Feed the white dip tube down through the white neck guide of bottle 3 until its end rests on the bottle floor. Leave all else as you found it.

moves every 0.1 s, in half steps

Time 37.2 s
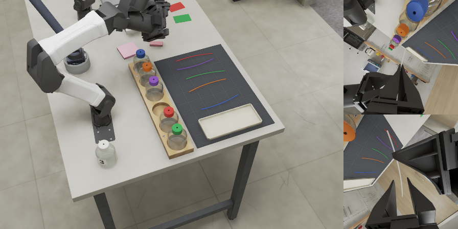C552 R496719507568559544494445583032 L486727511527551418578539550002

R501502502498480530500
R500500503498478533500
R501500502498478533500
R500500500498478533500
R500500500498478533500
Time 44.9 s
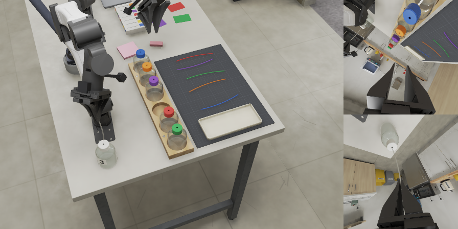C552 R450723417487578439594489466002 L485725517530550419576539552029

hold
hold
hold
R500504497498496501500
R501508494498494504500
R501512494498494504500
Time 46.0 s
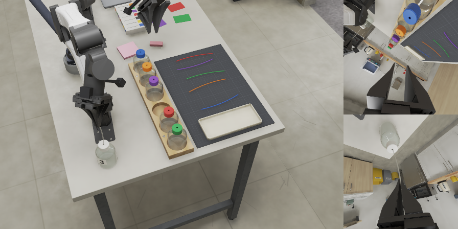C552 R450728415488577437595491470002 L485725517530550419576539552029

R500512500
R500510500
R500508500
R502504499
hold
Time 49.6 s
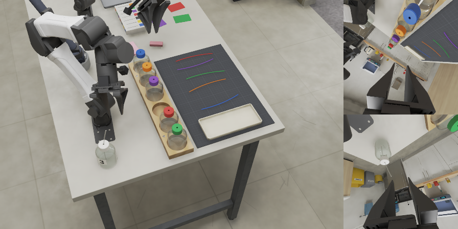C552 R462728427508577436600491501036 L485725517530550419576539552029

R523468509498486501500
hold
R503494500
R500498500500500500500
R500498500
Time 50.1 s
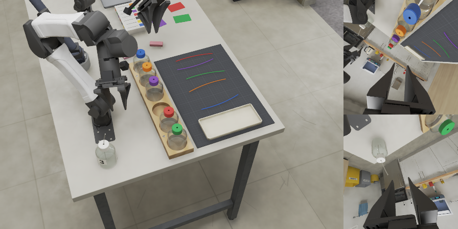C552 R464725428510576436599491505036 L485725517530550419576539552029

hold
hold
hold
hold
hold
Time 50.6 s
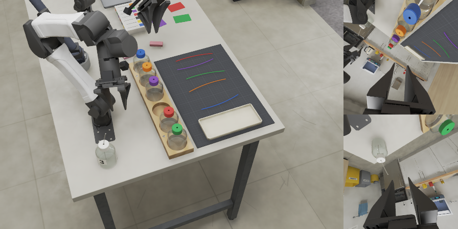C552 R464725428510576436599491505036 L485725517530550419576539552029

done
